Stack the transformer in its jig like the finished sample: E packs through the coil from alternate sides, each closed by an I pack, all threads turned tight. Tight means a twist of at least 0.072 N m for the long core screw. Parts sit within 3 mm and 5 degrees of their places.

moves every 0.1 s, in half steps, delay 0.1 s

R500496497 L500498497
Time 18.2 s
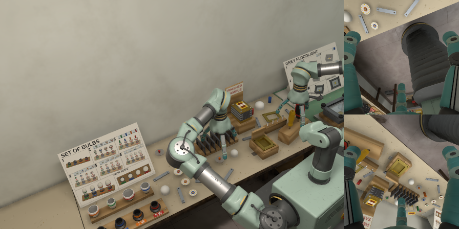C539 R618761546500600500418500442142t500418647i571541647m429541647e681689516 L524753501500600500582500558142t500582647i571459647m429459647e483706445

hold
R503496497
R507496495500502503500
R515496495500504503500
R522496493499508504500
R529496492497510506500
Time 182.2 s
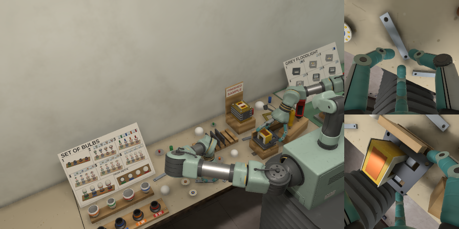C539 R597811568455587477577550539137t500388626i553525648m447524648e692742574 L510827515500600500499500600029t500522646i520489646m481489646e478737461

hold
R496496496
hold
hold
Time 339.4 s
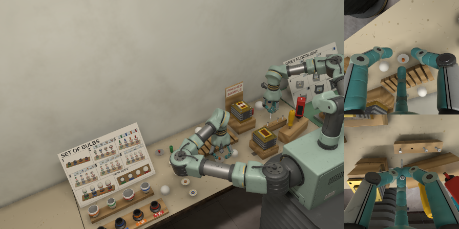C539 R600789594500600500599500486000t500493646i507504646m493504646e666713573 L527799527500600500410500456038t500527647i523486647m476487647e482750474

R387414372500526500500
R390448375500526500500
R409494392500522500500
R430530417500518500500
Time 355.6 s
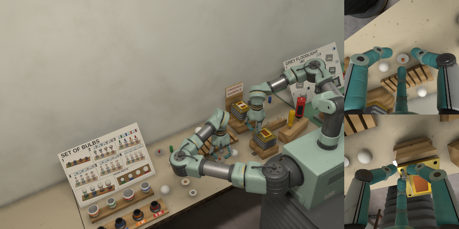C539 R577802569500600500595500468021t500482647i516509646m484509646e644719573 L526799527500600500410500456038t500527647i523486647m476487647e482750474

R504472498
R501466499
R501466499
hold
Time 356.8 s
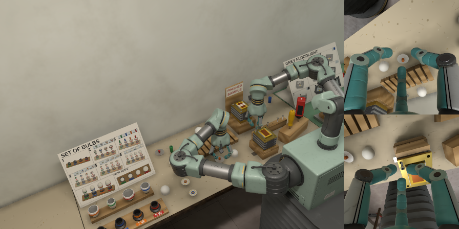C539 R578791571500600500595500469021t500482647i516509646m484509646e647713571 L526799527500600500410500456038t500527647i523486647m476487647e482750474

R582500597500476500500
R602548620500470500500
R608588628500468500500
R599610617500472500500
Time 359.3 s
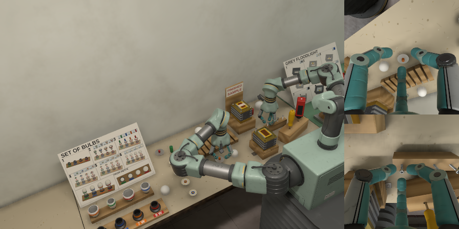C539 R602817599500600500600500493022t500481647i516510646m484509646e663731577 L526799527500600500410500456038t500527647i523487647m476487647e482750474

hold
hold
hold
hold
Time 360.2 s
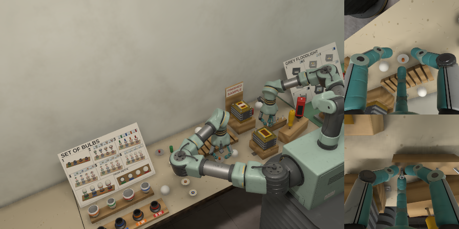C539 R602819600500600500600500493012t500487647i512507646m488507646e663732577 L526799527500600500410500456038t500527647i523486647m476487647e482750474

Rt500505500i496498500m504497500
Rt500505500i496497500m504497500
Rt500505500i496497500m504498500
Rt500504500i496497500m504498500
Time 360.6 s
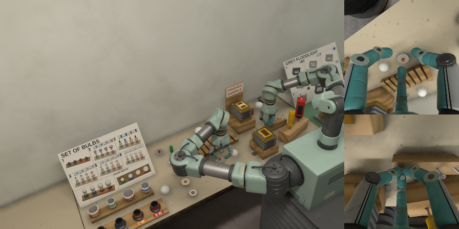C539 R602819600500600500600500493001t500493647i508505647m492505647e663732577 L526799527500600500410500456038t500527647i523486647m476487647e482750474

Rt500503498i497498498m503498498
Rt500505496i493496495m507496495
Rt500507496i491495494m509495494
hold
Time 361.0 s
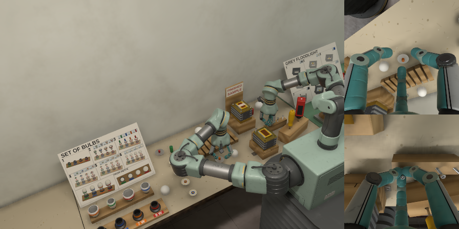C539 R602819600500600500600500493000t500494646i508504646m493504646e663732577 L526799527500600500410500456038t500527647i523487647m476487647e482750474

Rt500506497
hold
R500496497
R501486499
R501470499
R501440499
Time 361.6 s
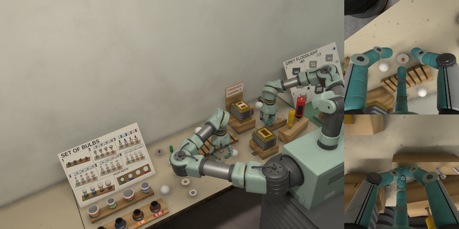C539 R602819600500600500600500493000t500494646i508504646m493504646e663732577 L526799527500600500410500456038t500527647i523486647m476487647e482750474

R501412496501498501500
R496388483501494501500
R489376465500490500500
R477372436500480500500
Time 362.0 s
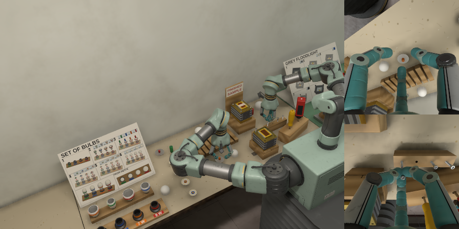C539 R601807599500600501600500494000t500494646i508504646m493504646e665723576 L526799527500600500410500456038t500527647i523486647m476487647e482750474

R466376410500472500500
R458398391500466500500
R457424390499466499500
R466454410499472499500
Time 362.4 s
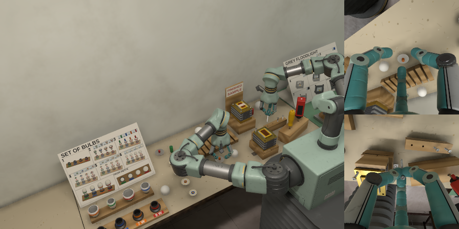C539 R596789586499600501600501508000t500494646i508504646m493504646e664712572 L526799527500600500410500456038t500527647i523486647m476487647e482750474

R476476435499480499500
R488496462
R495510482e489502501
Rt500505497i491496495m509497495
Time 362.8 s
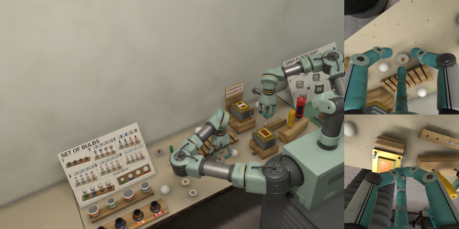C539 R592785577500600500598500519000t500494646i508504646m493504646e661710571 L526799527500600500410500456038t500527647i523486647m476487647e482750474

R501508496
hold
hold
hold
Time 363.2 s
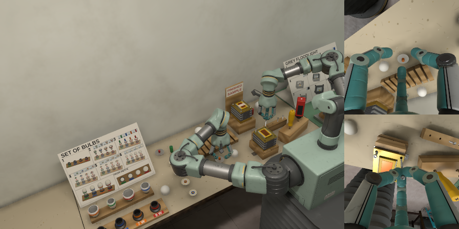C539 R592787576500600500598500519000t500494646i507505646m493504646e660710571 L526799527500600500410500456038t500527647i523486647m476487647e482750474

hold
hold
R503498500
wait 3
R503500500
R503502500
R503508500
R501510499
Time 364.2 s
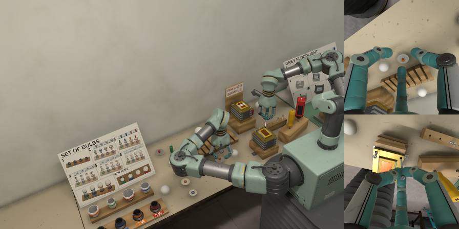C539 R592787576500600500598500519000t500494646i507505646m493504646e660710572 L526799527500600500410500456038t500527647i523486647m476487647e482750474

R503512497
R500512497
R497510497
R494508497
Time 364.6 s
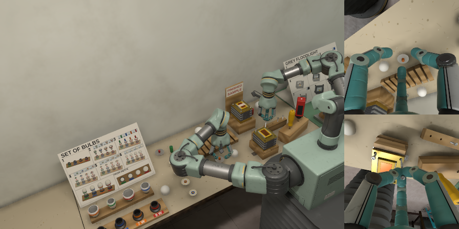C539 R592790576500600500598500519000t500494646i507505646m493504646e660711572 L526799527500600500410500456038t500527647i523487647m476487647e482750474

R496504499
R500506500
R503508500
R504510498
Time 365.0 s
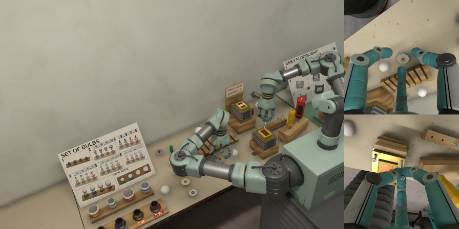C539 R591791576500600500598500519000t500494646i507505646m493504646e659712572 L526799527500600500410500456038t500527647i523486647m476487647e482750474

R503512497
R503512497
R501512499
R501512499
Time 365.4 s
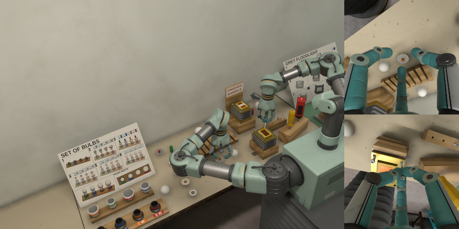C539 R591793576500600500598500519000t500494646i507505646m493504646e659713573 L526799527500600500410500456038t500527647i523486647m476487647e482750474

R501512499
R501512499
R503512497
R503514497t500504498m509497495
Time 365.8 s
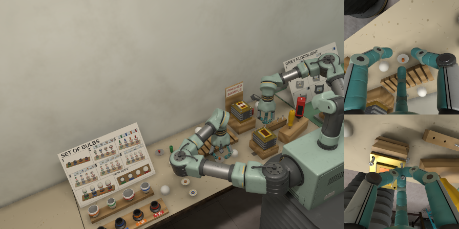C539 R591795577500600500598500519000t500494646i507505646m493504646e659715573 L526799527500600500410500456038t500527647i523487647m476487647e482750474

R503514497
R501514499
R501512499
R501512499
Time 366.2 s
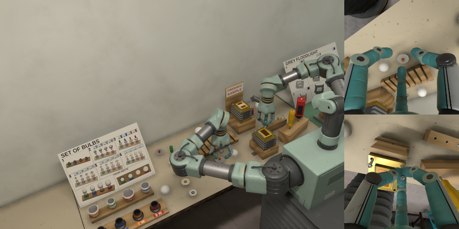C539 R591797576500600500598500519000t500494646i507505646m493504646e658716574 L526799527500600500410500456038t500527647i523486647m476487647e482750474

R503496497
hold
R503494500
hold
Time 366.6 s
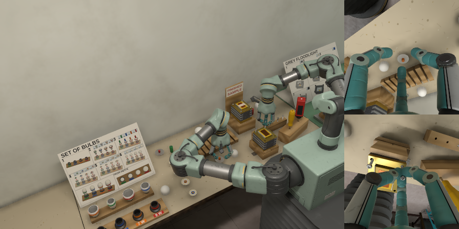C539 R591797576500600500598500519000t500494646i507504646m493504646e658716574 L526799527500600500410500456038t500527647i523487647m476487647e482750474

hold
hold
hold
R504494498
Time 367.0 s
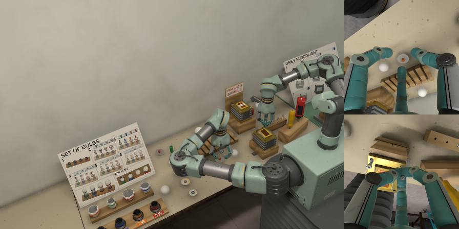C539 R591797576500600500598500519000t500494646i507504646m493504646e658716574 L526799527500600500410500456038t500527647i523486647m476487647e482750474

hold
R501494499
R500496497
R501496496
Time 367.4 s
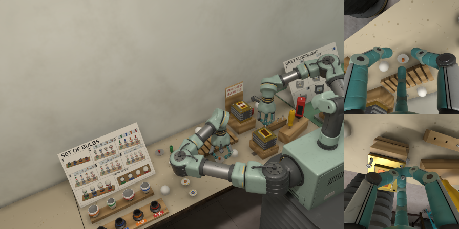C539 R592797577500600500598500519000t500494646i507504646m493504646e659716574 L526799527500600500410500456038t500527647i523486647m476487647e482750474

hold
R506496497
R506498500
R506498503i490497494
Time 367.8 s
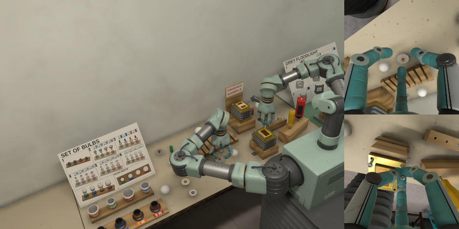C539 R592797576500600500598500519000t500494646i507504646m493504646e659715574 L526799527500600500410500456038t500527647i523487647m476487647e482750474

R503498503
R499498501
hold
hold
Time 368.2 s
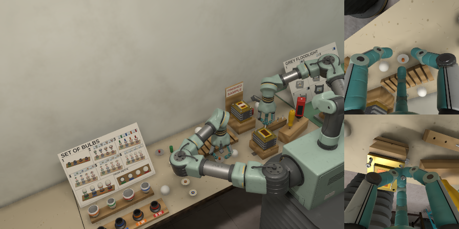C539 R592797577500600500598500519000t500494646i507505646m493504646e659716574 L526799527500600500410500456038t500527647i523486647m476487647e482750474

R501498496
R503502497
R503506497
R503510497
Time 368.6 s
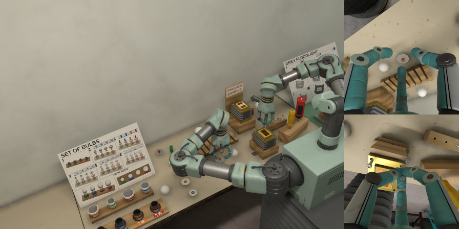C539 R591797577500600500598500519000t500494646i507505646m493504646e659716574 L526799527500600500410500456038t500527647i523486647m476487647e482750474

R503512497
R503512497
R503512497
R501512499
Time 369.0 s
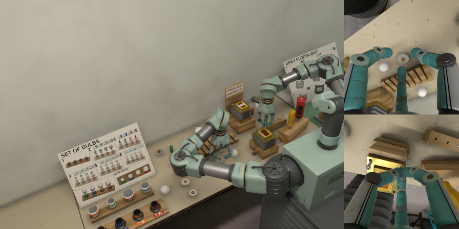C539 R592799576500600500598500519000t500494646i507505646m493504646e658717574 L526799527500600500410500456038t500527647i523486647m476487647e482750474

R501512499
R501512499
R501512499
hold
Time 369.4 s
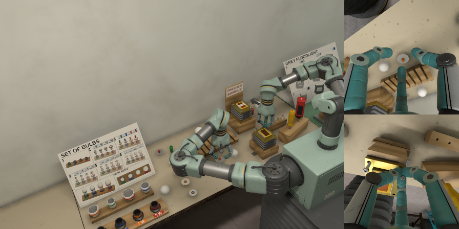C539 R591801576500600500598500519000t500494646i507505646m493504646e658718574 L526799527500600500410500456038t500527647i523487647m476487647e482750474

hold
hold
hold
Rt500502499i494497497m505498498
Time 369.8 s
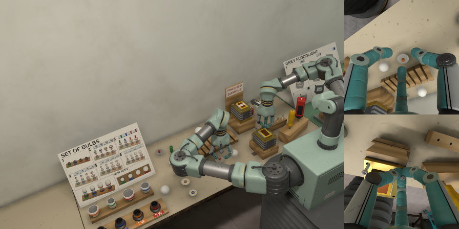C539 R591802576500600500598500519000t500494646i507505646m493504646e658719575 L526799527500600500410500456038t500527647i523486647m476487647e482750474

Rt500501500i499500500m501500500
Rt500499500i501501500m499501500
Rt500497500i502501500m498501500
Rt500496499i503502499m497502499
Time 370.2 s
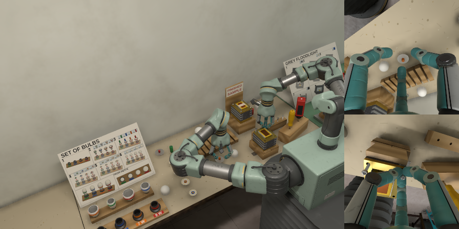C539 R591802576500600500598500519004t500492646i509506646m491505646e658719575 L526799527500600500410500456038t500527647i523487647m476487647e482750474

Rt500492500i505503500m495503500
Rt500490500i508504500m493504500
Ri505502501
hold
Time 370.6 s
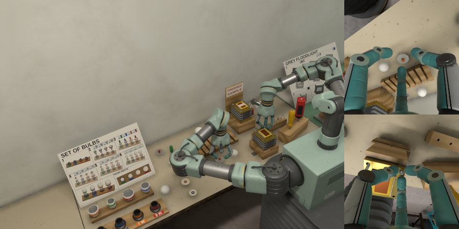C539 R591802576500600500598500519019t500483646i515509646m485508646e658719575 L526799527500600500410500456038t500527647i523486647m476487647e482750474

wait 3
R504494498
R503484497i501500500
R503472497
R501466499
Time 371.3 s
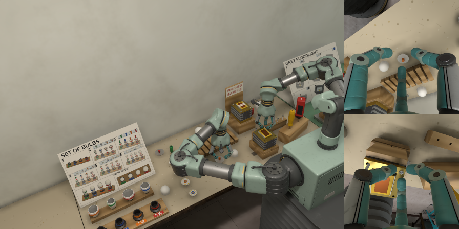C539 R592801576500600500598500519022t500481646i516509647m484509646e658718574 L526799527500600500410500456038t500527647i523486647m476487647e482750474

R501466499
hold
hold
hold
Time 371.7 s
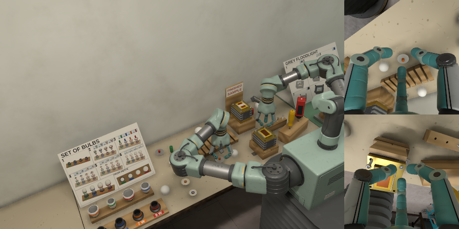C539 R592797576500600500598500519022t500481646i517509647m484509646e659716574 L526799527500600500410500456038t500527647i523486647m476487647e482750474

hold
hold
R503484497
R506470500501498501500
R516448512501490501500
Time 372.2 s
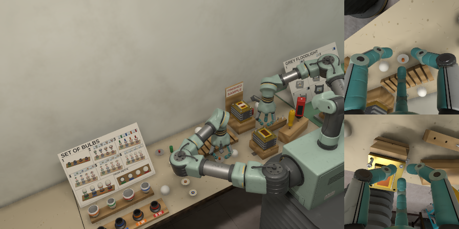C539 R592795577500600500598500519022t500481646i517509647m484509646e659715573 L526799527500600500410500456038t500527647i523486647m476487647e482750474

R531434528500480500500
R558440555500462500500
R583460581500446500500
R604496603500434500500
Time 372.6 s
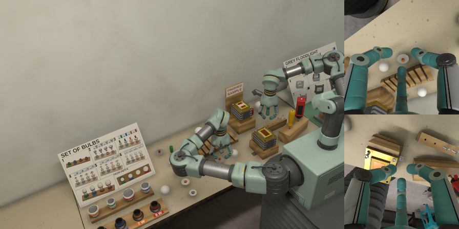C539 R598787583499600500594500534022t500481646i517509647m484509646e666711572 L526799527500600500410500456038t500527647i523486647m476487647e482750474

R616530614500426500500
R619568619500424500500
R619596616501424499500
R604612603501432499500
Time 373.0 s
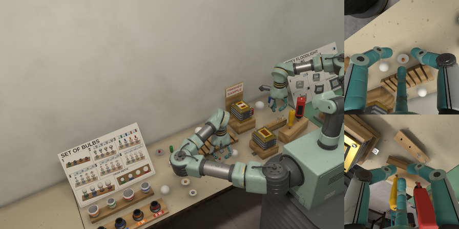C539 R615794601499600500575501566022t500481646i517509647m484509646e678717573 L526799527500600500410500456038t500527647i523486647m476487647e482750474

R584612583501444499500
R555594553501462499500
R531570528
R515540511
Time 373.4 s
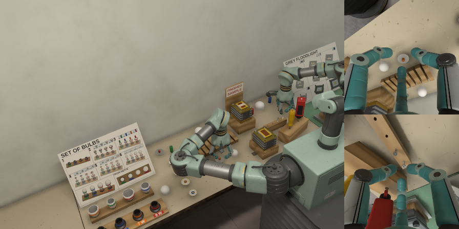C539 R626811612500600500556500583022t500481646i517509647m484509646e681726575 L527799527500600500410500456038t500527647i523486647m476487647e482750474

hold
hold
R500500497
hold
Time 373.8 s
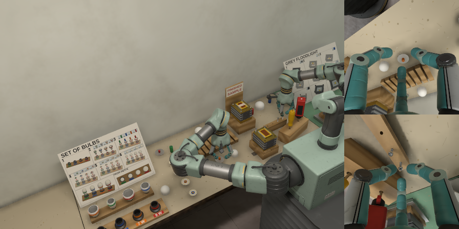C539 R626813612500600500556500583022t500481646i517509647m484509646e681728575 L526799527500600500410500456038t500527647i523486647m476487647e482750474

R500498497
hold
hold
R500496497
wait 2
R500510494
R500522494
R501534493
R501538496
